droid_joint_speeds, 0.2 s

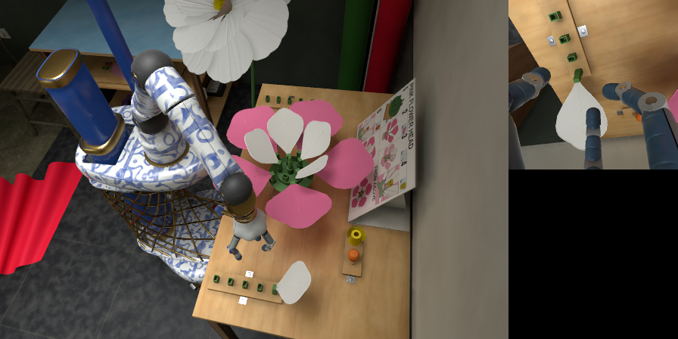R joints 34 26 -6 99 4 47 -85, 454 -312 965, 11 -8 -99, 72 69 3, 52, tips 0 -60 146, 18 10 147, -18 10 146. Torso joints 524. Base. Camera 635 -702 1933, -21 53 -82, 97 21 -11

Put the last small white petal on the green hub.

[0.06, 0.45, -0.17, -0.45, 0.32, 0.08, 0.76, 0.64, 0.000, 0.000, 0.000, 0.000, 0.000, 0.000, 0.000, 0.000, 0.000, 0.000, 0.000, 0.000, 0.00]
